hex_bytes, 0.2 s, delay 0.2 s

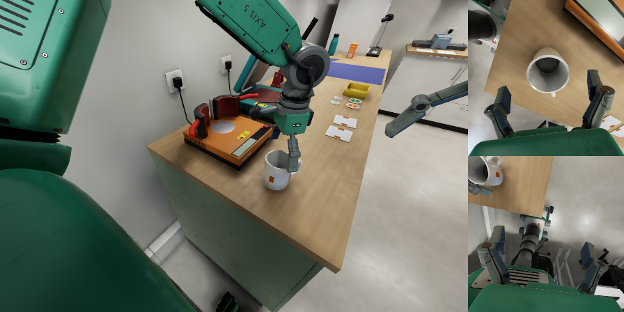R 270 133 159, 0 100 0, 80 0 -60, 116. L 129 300 355, 0 100 -1, -14 1 99, 116. Camera 419, 0 66 75, 100 0 0

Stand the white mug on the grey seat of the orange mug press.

80080080080080080000080680290E800800800000
